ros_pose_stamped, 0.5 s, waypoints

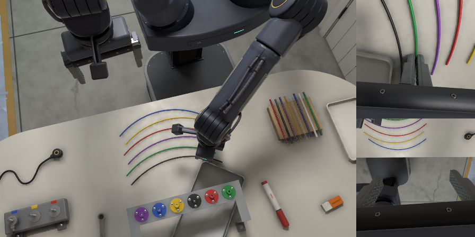R 350 -352 371, 0 0 -100, 0 -100 0, 110. L 493 -166 13, 0 1 -100, -83 57 0, 3. Camera 698 -320 941, -33 11 -94, 32 95 -1
right_pose: {position: {x: 0.3501, y: -0.3518, z: 0.3709}, orientation: {x: -1.000, y: 0.000, z: 0.001, w: 0.001}}
right_gripper: {position: 0.1100}
left_pose: {position: {x: 0.4930, y: -0.1660, z: 0.0132}, orientation: {x: -0.466, y: 0.885, z: 0.003, w: 0.001}}
left_gripper: {position: 0.0026}

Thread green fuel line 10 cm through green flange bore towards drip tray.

right_pose: {position: {x: 0.3500, y: -0.3516, z: 0.3709}, orientation: {x: -1.000, y: 0.000, z: 0.000, w: 0.001}}
left_pose: {position: {x: 0.4939, y: -0.1642, z: 0.1038}, orientation: {x: -0.464, y: 0.880, z: -0.048, w: -0.086}}
left_gripper: {position: 0.0003}
